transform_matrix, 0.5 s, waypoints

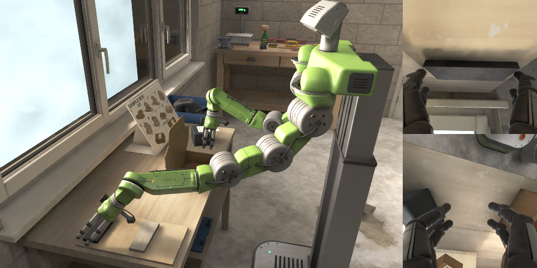R 518 -223 63, 14 8 -99, -26 97 4, 69, tips 19 -43 147, 18 42 146, -18 43 147, -18 -43 147. L 773 437 31, 64 -1 -76, 2 100 0, 126, tips 18 86 140, 18 -86 140, -18 -86 139, -18 86 140. Base. Camera 190 1238 822, 22 -88 -43, -97 -24 0
right matrix: -0.956 -0.256 0.144 0.518 -0.247 0.966 0.078 -0.223 -0.159 0.039 -0.987 0.063; gripper: 0.069; thumb: 0.019 -0.043 0.147; index: 0.018 0.042 0.146; middle: -0.018 0.043 0.147; ring: -0.018 -0.043 0.147
left matrix: -0.765 0.017 0.644 0.773 0.011 1.000 -0.013 0.437 -0.644 -0.002 -0.765 0.031; gripper: 0.126; thumb: 0.018 0.086 0.140; index: 0.018 -0.086 0.140; middle: -0.018 -0.086 0.139; ring: -0.018 0.086 0.140
base: 0.000 0.000 0.000

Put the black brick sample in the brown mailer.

right matrix: -0.956 -0.256 0.143 0.518 -0.247 0.966 0.079 -0.223 -0.158 0.040 -0.987 0.062; gripper: 0.070; index: 0.018 0.043 0.146
left matrix: -0.763 0.015 0.646 0.774 0.011 1.000 -0.010 0.437 -0.646 -0.001 -0.763 0.027; thumb: 0.018 0.076 0.146; index: 0.018 -0.076 0.146; middle: -0.018 -0.076 0.145; ring: -0.018 0.078 0.144
